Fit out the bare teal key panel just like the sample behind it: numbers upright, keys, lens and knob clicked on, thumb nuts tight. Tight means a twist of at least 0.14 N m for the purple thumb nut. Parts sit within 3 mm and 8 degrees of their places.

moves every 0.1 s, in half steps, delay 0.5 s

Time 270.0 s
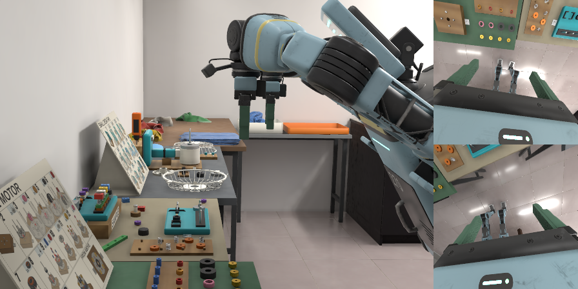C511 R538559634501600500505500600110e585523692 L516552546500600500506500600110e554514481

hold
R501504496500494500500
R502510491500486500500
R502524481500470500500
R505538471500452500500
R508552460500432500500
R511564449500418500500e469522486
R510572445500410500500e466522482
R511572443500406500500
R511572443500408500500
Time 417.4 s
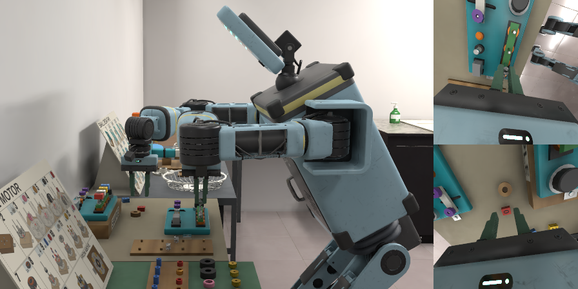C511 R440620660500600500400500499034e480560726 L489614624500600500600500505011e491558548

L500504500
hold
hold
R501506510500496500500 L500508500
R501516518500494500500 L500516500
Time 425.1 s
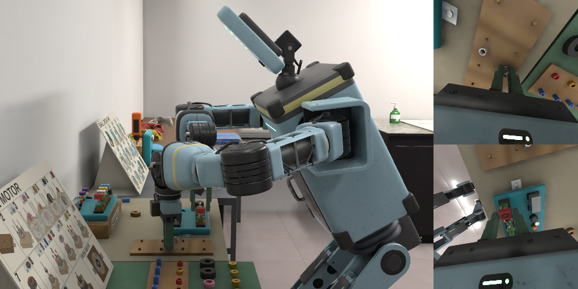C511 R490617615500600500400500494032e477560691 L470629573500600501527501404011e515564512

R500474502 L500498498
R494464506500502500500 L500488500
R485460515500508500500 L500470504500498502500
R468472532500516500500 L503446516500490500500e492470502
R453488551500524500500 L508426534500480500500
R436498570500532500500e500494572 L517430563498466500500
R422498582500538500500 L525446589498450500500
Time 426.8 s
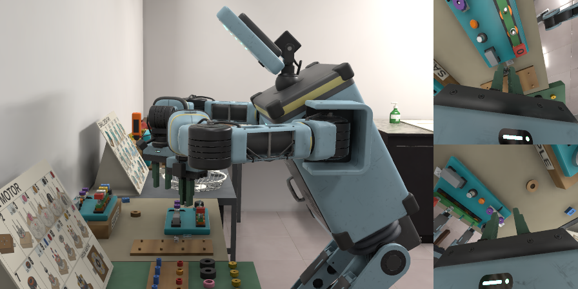C511 R457609649500600500413500549032e479556723 L480611612500600499586500449011e495556538

R428540576500536500500 L505508516502488500500
R439542563500530502500e498514498
R456532542502522502500 L500500500
R473518525502514502500
R489508511
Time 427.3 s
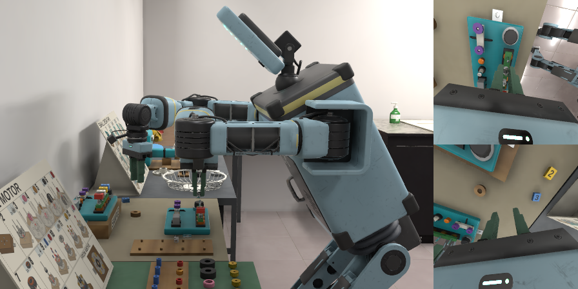C511 R434611672500600500438500578032e483557732 L487613640500600499600500500011e487557563

hold
R500502500500500500500
hold
hold
hold
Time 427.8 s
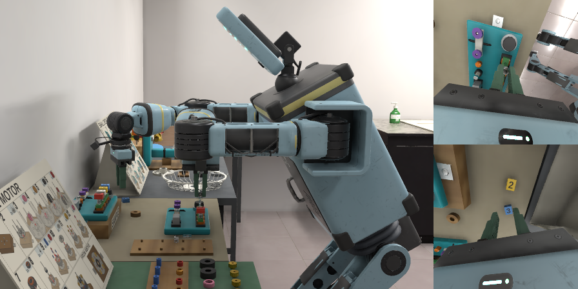C511 R419619687500600500459500591032e482560732 L488614642500600500600500505011e486558565

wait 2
L500504500
L500506500
L500510500
L500510500
L500512500
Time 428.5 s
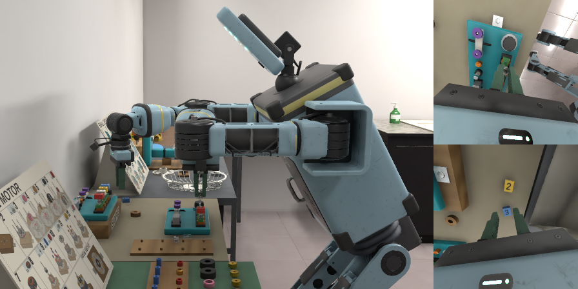C511 R419620688500600500460500592032e482561732 L488614642500600500600500505011e486558565

L500508500
hold
hold
R508506504 L500508500
R516514507500498500500 L500518500
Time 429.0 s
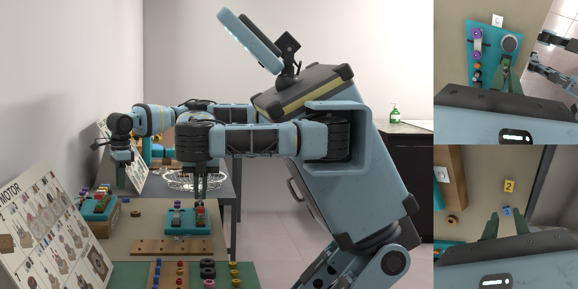C511 R419620688500600500460500592032e482561732 L488616642500600500600500505011e486559565

R517528509 L500522500
R512540507 L500518500e500502502
R506546504 L500510500
R502544502
R500532500
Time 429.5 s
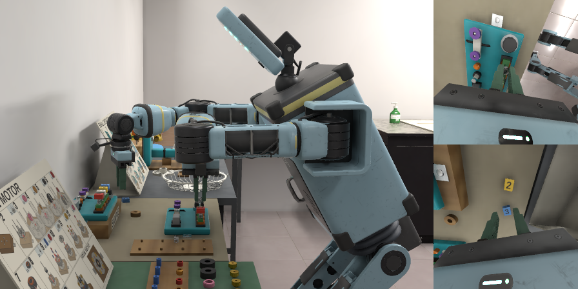C511 R420621688500600500460500592032e483561732 L488618642500600500600500505011e486560565

R500520500500500500468 L500500500500500500510
L500500500500500500509
hold
R500500500
hold
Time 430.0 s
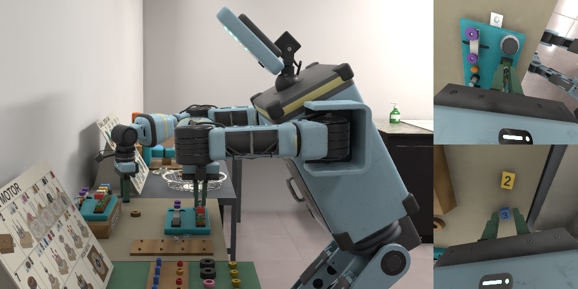C511 R422631689500600500459500591032e484566735 L488621642500600500600500505011e486561565

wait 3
R500486500 L500488500
R502470498 L500472498
R510444491e500468508 L497454488500508500500
R521424483500502500500 L495444472500520500500
R544418468500508500500 L489456445500538500500
R566428452500512498500 L484478419498556500500
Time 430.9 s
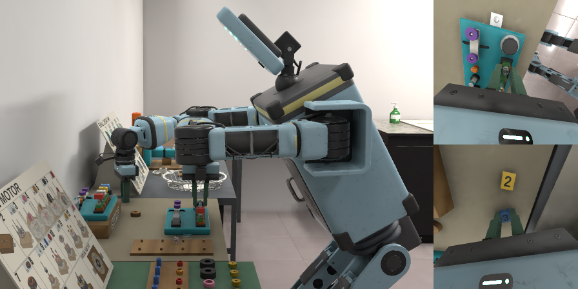C511 R422633689500600500459500591019e484567735 L488621642500600500600500505020e486561565

R583452438500514498500 L479494399500572500500
R592474429500514500500e502484504 L478498387500582500500
R596492429500516500500e498490496 L478504381500586500500
R594498431498516498500e493496486 L478510383498586500500
R596502429498516498500 L478522391498580500500
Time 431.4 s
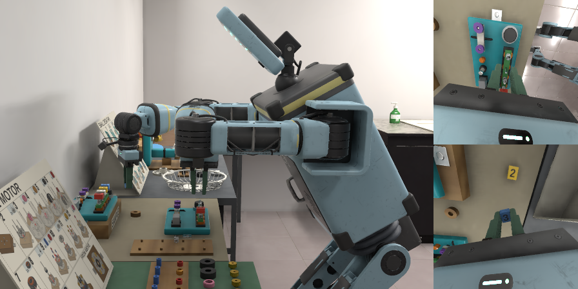C511 R427617686499600500462500592019e485560738 L486610635499600500599501490020e487555559

R600500425500516498500 L481534401498574500500
R604502422500516498500 L486534425500556498500e543510446
R602502422500516498500 L489522450500536500500
R594510429498516498500 L495510476498520500500
R583520438498514500500e483506443 L498504492
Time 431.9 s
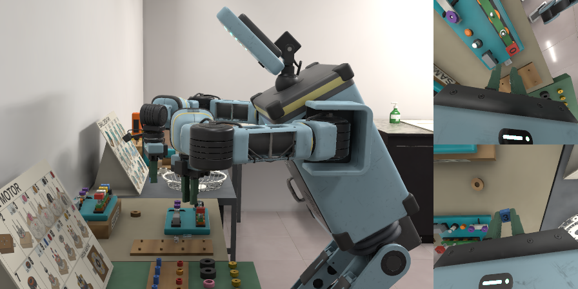C511 R452610668499600500475499597019e485556738 L481610606499600501567501425020e499557531

R562522455500510500500
R538518470500506498500
R521512485
R506504496
hold
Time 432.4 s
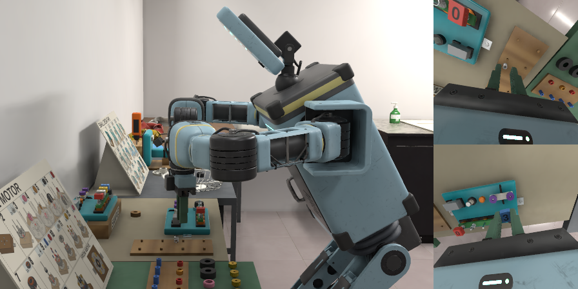C511 R479611648500600500489500599019e480557726 L478617588500600501527500404020e509559518

hold
hold
R500502500
R500504500
R500508500
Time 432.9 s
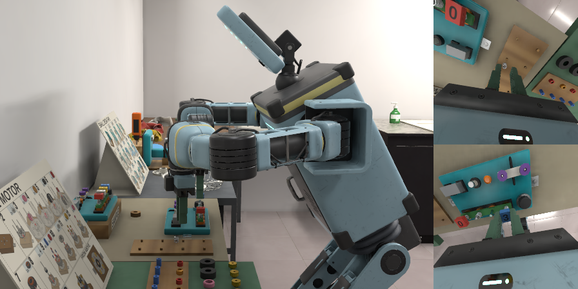C511 R488615641500600500494500600019e478559718 L478617588500600500527500404020e509559518

R500510500
R500510500
R500510500
R500508500
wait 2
R500506500
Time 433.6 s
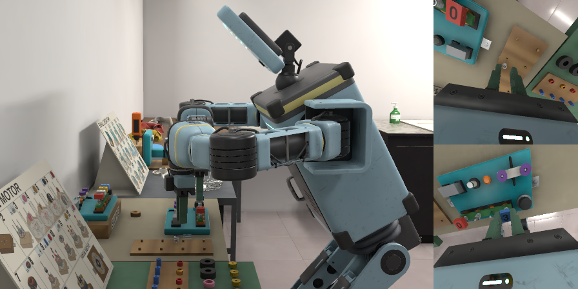C511 R488616641501600500494500600019e478560718 L478617588500600500527500404020e508559518

R498510500
R498514500
R498516500
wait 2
R498508500
R498502500
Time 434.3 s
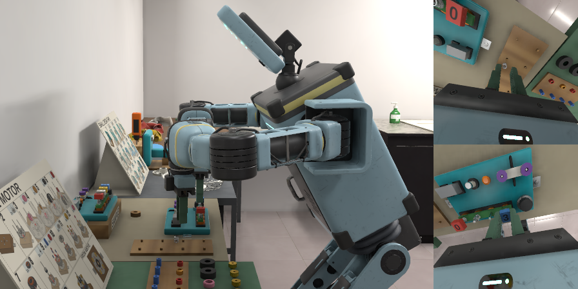C511 R488618641500600500494500600019e478561718 L478617588500600500527500404020e508559518

R498498500
R498496500498500502500 L500500500
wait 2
L492506496
L482516495
L482530497
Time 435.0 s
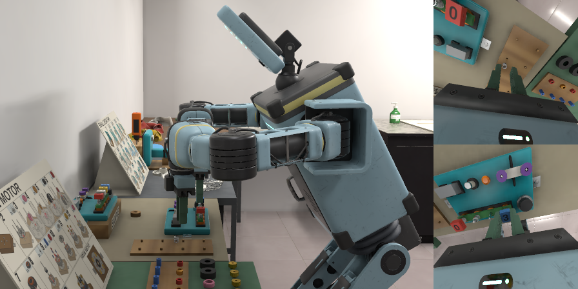C511 R488618641501600501494500600019e478561718 L478617588500600500527500404020e508559518

L488540499
L496544498
L500542500
L500532500
R498496500500500502510 L500520500500500502480
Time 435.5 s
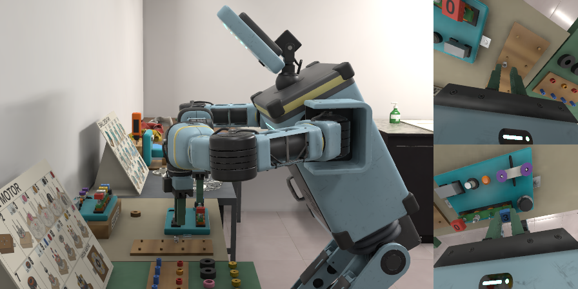C511 R488618641501600500494500600019e478561718 L476618587500600500527500404020e508559518

R498496500500500502506
R500496500 L500500500
hold
hold
hold
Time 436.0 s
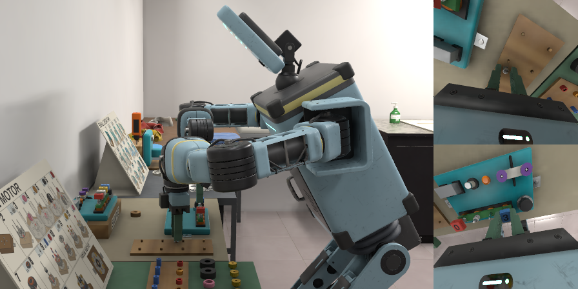C511 R488618641501600500494500600019e478561718 L474629587500600500527500404020e508565519

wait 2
R500488500
R498476500500500500505 L500498502500498500500
R490476507 L505488510500492500500
R477484513 L507476524500480500500
R451492527500502498500 L515454547500462500500
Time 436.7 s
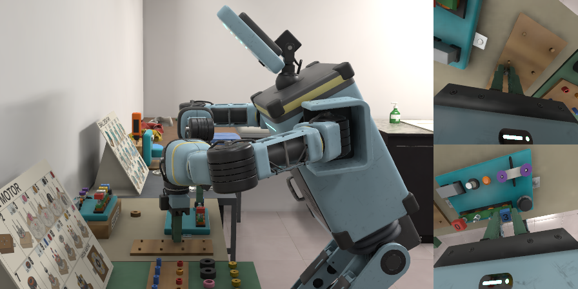C511 R488617642500600500494500600025e478560718 L474629587499600500527500404011e508565519

R430496540 L520434567500444500500
R415500551500502500500e512494545 L525428585500430500500e455468556
R407500553e512492541 L529434593502422498500e452466571
R403500555500502502500e512496533 L531452596500416498500e452474579
R401500555e509498526 L531474600500414500500e455484591
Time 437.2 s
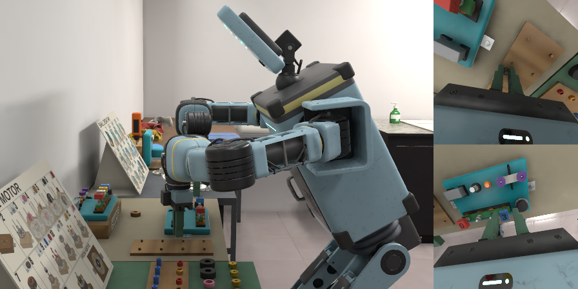C511 R485613643500600500494500600030e479558720 L475626590499600500538500407011e507564520

R397500558500502500500e507500518 L529498595500418500500e463496586
R391500560500504500500e502500506 L529518585502426500500
R389500562e498500496 L522524567502442500500
R391500562e493500486 L514520543500462500500
R391502560500502502500e491500476 L507512524500480500500
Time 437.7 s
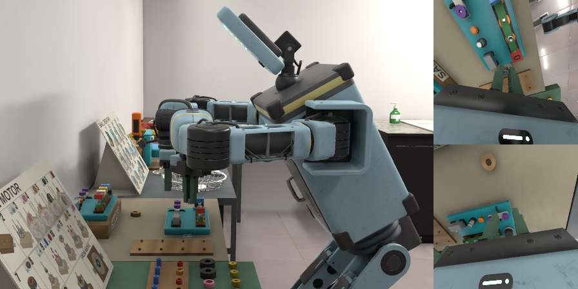C511 R460613657500600500496500600030e482557730 L482610614500600500588500453011e495557536

R393506558
R401516553500502502500 L500500500502498500500
R412528547
R426532538502502502500
R449526527 L500500500
